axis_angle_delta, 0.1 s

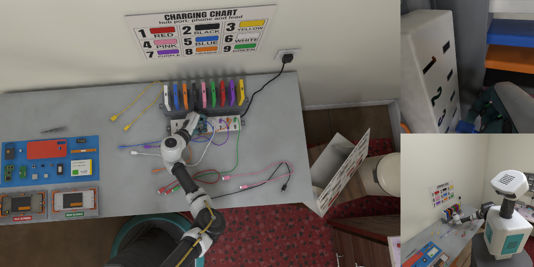R 241 -698 868, -51 -61 -61, 74 -67 4, 4, tips 18 33 107, 18 60 110, 7 45 63, -10 43 56, -22 41 51. Base. Camera 82 -497 2091, 12 -12 -99, -74 -67 -1

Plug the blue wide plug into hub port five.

position: -0.1 0.0 0.0; rotation: 0.25 0.68 -0.69 1.2; gripper: 1.0; thumb: -0.1 -0.5 0.0; index: -0.1 0.5 0.0; middle: 0.0 0.0 0.0; ring: 0.0 0.0 0.0; little: 0.1 0.0 0.1
base: 0.0 0.0 0.0
